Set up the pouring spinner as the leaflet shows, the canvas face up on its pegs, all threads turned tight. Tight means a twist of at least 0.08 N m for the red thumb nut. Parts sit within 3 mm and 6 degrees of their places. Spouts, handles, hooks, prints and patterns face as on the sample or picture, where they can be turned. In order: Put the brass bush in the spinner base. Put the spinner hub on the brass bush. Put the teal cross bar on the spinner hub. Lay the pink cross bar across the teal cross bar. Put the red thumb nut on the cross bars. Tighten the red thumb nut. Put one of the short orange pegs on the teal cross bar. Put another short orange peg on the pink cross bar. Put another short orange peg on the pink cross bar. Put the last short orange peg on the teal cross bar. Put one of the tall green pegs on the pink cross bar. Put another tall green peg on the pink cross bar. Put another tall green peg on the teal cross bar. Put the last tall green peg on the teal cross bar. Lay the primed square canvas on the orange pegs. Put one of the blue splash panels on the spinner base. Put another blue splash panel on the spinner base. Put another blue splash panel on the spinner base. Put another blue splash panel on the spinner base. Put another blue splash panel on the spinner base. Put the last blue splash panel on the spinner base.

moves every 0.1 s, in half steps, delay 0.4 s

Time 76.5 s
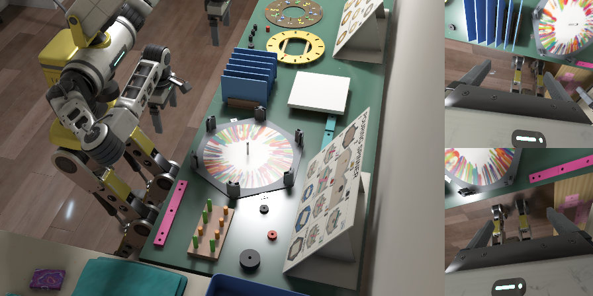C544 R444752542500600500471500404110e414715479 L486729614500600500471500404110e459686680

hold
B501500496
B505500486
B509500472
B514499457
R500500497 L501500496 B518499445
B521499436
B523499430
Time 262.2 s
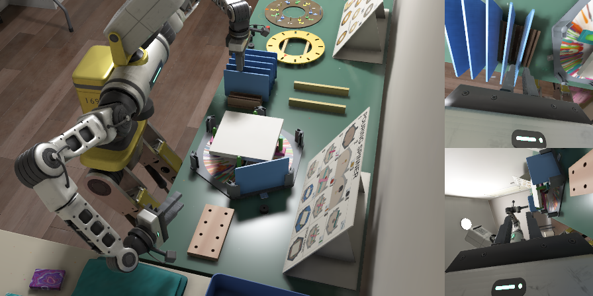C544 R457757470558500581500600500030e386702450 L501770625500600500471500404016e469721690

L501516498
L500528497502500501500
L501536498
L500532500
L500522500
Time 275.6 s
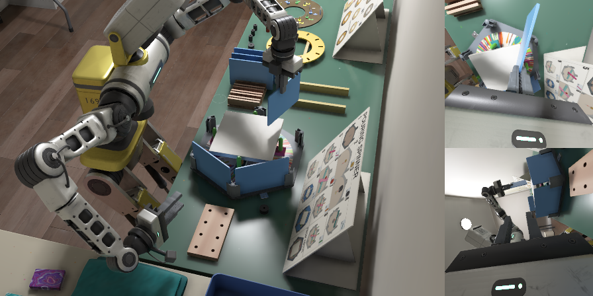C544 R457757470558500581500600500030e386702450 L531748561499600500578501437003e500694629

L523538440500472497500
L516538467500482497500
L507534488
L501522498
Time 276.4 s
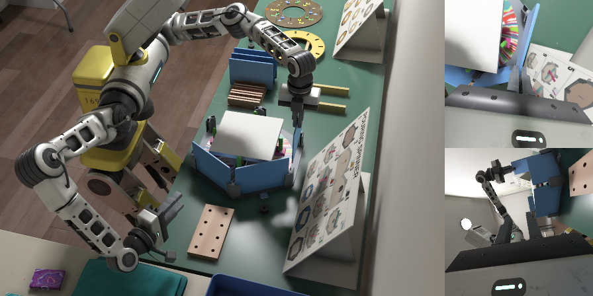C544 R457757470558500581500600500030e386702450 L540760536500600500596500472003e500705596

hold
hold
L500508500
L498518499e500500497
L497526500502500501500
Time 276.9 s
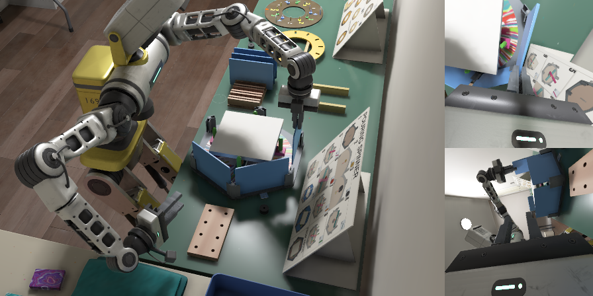C544 R457757470558500581500600500030e386702450 L540761536500600500596500472003e500706597

L497526500
L500524500
L502518501
L499510502
hold
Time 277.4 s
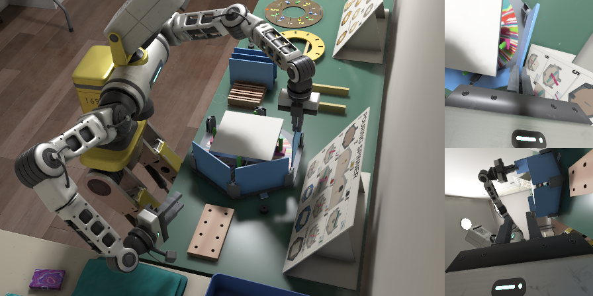C544 R457757470558500581500600500030e386702450 L540764536500600500596500471003e500707597

hold
hold
L500508500
L500520500
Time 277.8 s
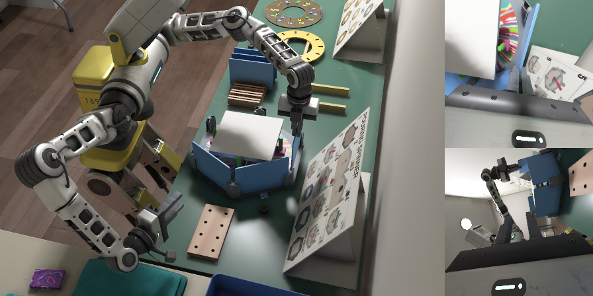C544 R457757470558500581500600500030e386702450 L540768536500600500596500471003e501709597

L499536502
L499544502
L499540502
L500526500
L500512500
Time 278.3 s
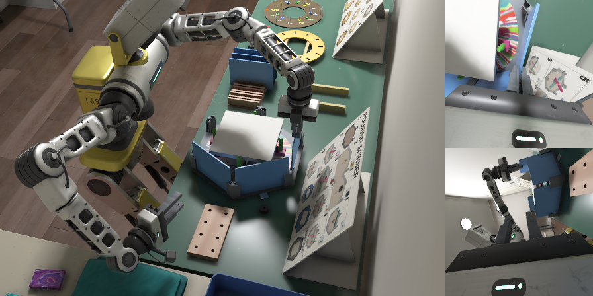C544 R457757470558500581500600500030e386702450 L540770536500600500596500471003e501710597

L500504500500500500513
hold
hold
hold
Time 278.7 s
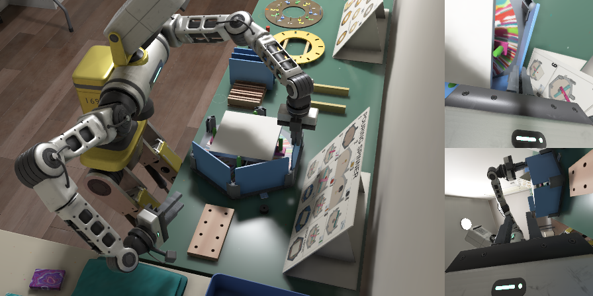C544 R457757470558500581500600500030e386702450 L540778536500600500596500471003e502713597

L500496500
L500484500
L499468502
L497446508500504500500e494466511
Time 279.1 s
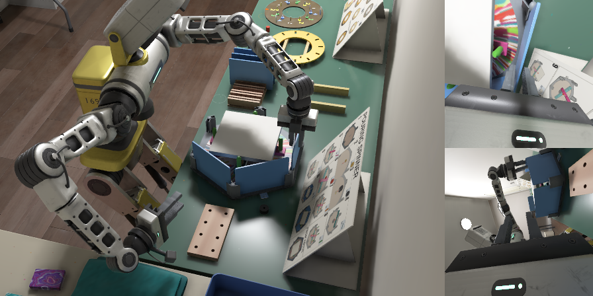C544 R457757470558500581500600500030e386702450 L540779536500600500596500471016e503714597

L493430520500508500500e495454524
L485432549500520500500e502446560
L477446576500532500500e506450590
L474462591499538502500e505458605
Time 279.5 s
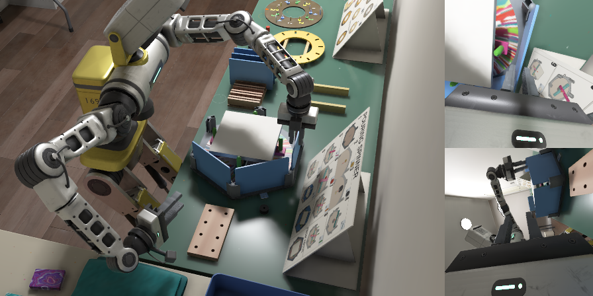C544 R457757470558500581500600500030e386702450 L540775537500600500596500471016e502712598

L471476591500538503500
L472486589502538501500
L472492589502538501500
L471494591500540500500
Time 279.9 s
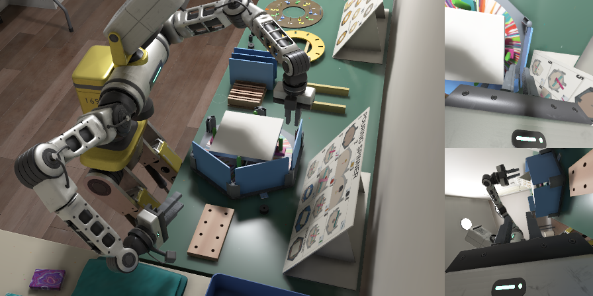C544 R457757470558499581501600500030e386702450 L537762546501600500591499458016e502702609

L471498591500540500500e481498594
L471500591502538501500e476502590
L472502589502538501500e473508588
L472504589502538501500
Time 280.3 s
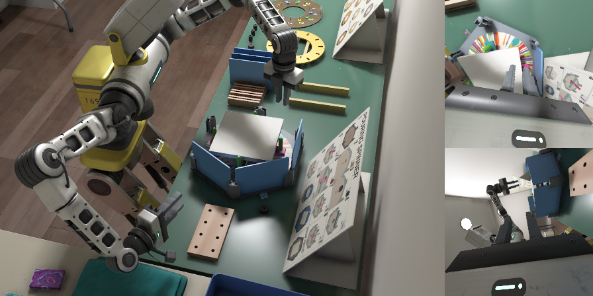C544 R457757470558499581501600500030e386702450 L531758565500600500576500435016e502697631

L472506589502538501500
L472508589502538501500
L472508589500538500500
L472510589500538500500
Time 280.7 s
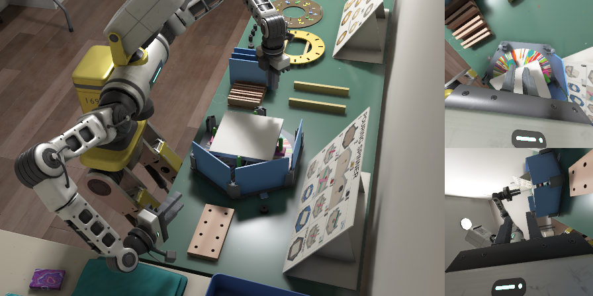C544 R457757470558499581501600500030e386702450 L524758584500600500554500416016e497698651

L472512589502538501500
L472514589502538501500e438536568
L472516589502538501500
L472518589502538501500
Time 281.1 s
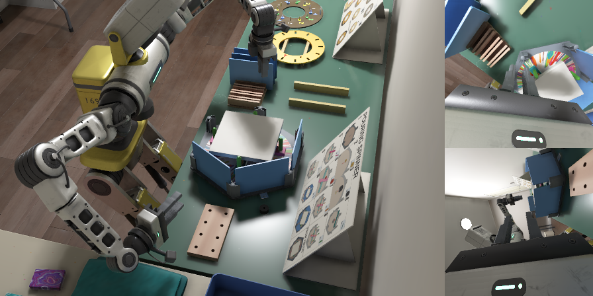C544 R457757470558499581500600500030e386702450 L518760603501600500528500404016e488704669

L473520588502538501500
L476522577500534500500
L480522563500528500500
L487520540502518501500
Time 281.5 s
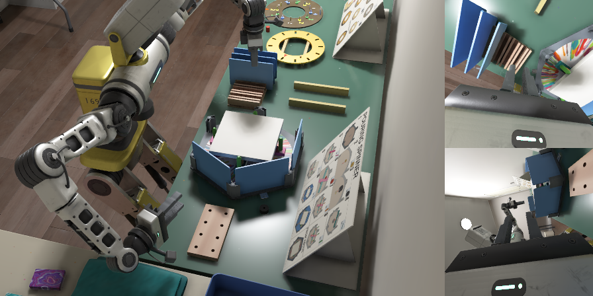C544 R457757470558500581500600500030e386702450 L512762623501600500500500400016e475713684

L492518524502510501500
L497512510
L499508504
hold
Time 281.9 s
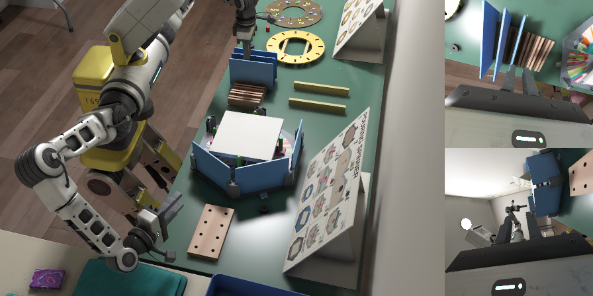C544 R457757470558500581501600500030e386702451 L507767639500600499476499403016e461724694

hold
hold
L501506498501502498500
L502516497
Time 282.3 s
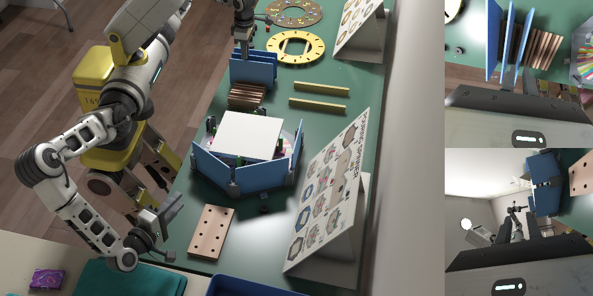C544 R457757470558500581501600500030e386702451 L506770642500600500471500404016e458727695

L501528498
L503536500
L502532501
L500522500
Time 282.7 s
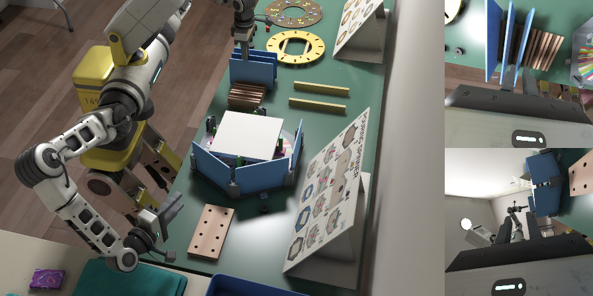C544 R457757470558500581500600500030e386702451 L506771642501600500470501404016e458727695

L500512500
hold
L500500500
L500498500500500500484
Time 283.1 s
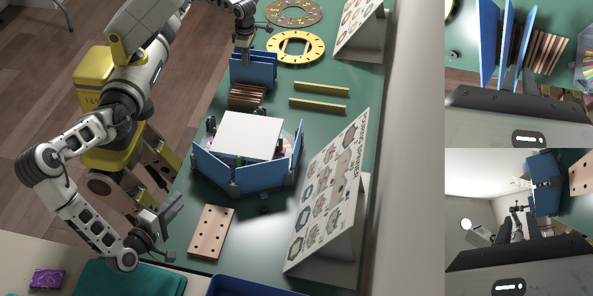C544 R457757470558500581500600500030e386702451 L506777642500600500470501404016e458728695

hold
hold
hold
L500498500
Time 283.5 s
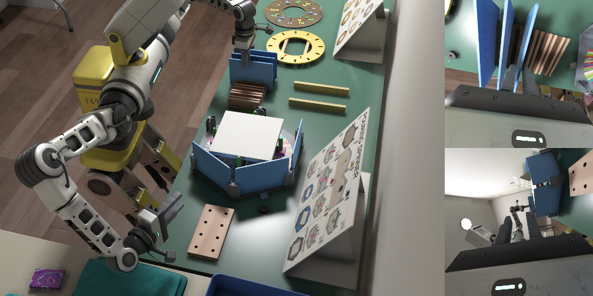C544 R457757470558500581500600500030e386702451 L506778642500600500470501404013e457728695

L500486500
L500468500
L500448500
L502432494
L511434473500506500500
L521444446500514500500e553446473
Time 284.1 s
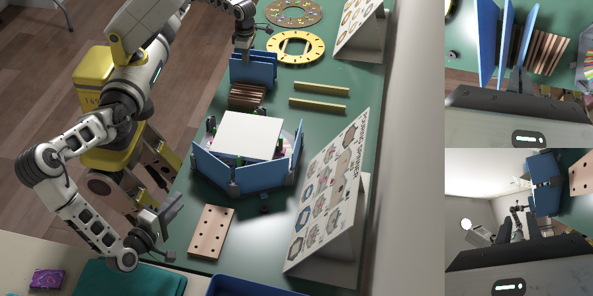C544 R457757470558500581500600500030e386702451 L506777642500600500470500404003e458728695

L531458420500520500500
L534464406500524500500
L537474395500526500500
L539480394498526499500
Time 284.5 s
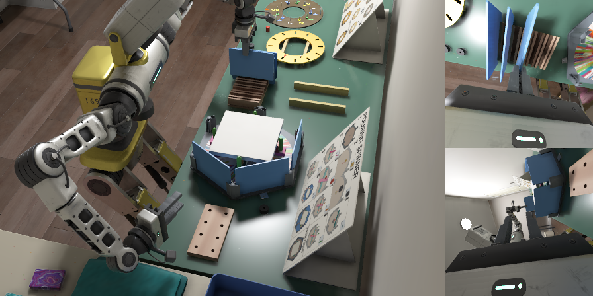C544 R457757470558500581501600500030e386702451 L507765640500600500469500405003e461724693

L540484395498526499500e568450418
L540486395498526499500
L541492393498526499500
L539498396498526499500
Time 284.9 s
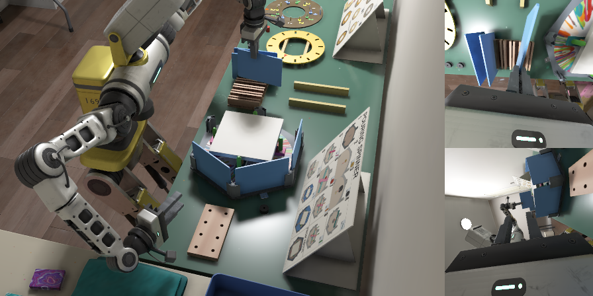C544 R457757470558500581500600500030e386702451 L514757621500600501453501412003e478710682

L535508408498524499500
L529516426498518499500
L517524458500510500500e519502459
L507524485
